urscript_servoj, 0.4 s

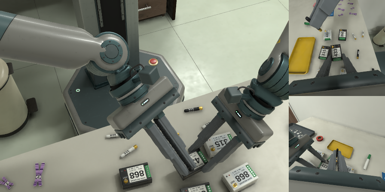R joints 109 42 -120 116 -141 45 -92, 732 -157 966, 73 27 -62, 29 -96 -8, 7. L joints 95 15 -113 76 -54 42 136, 691 -80 855, 0 -57 -82, -100 -4 3, 44. Torso joints 642. Camera 952 -348 1582, -53 25 -81, 44 90 -1
servoj([1.9013, 0.7378, -2.1012, 2.0201, -2.4608, 0.7823, -1.6109]) # right
rq_move(241) # right
servoj([1.6520, 0.2650, -1.9716, 1.3288, -0.9356, 0.7374, 2.3655]) # left
rq_move(168) # left
set_torso([0.642])

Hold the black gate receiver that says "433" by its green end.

servoj([1.8835, 0.7175, -2.0902, 2.0194, -2.4769, 0.8005, -1.5901]) # right
rq_move(255) # right
servoj([1.5844, 0.1891, -1.8400, 1.0156, -0.7199, 1.1167, 2.2124]) # left
rq_move(187) # left
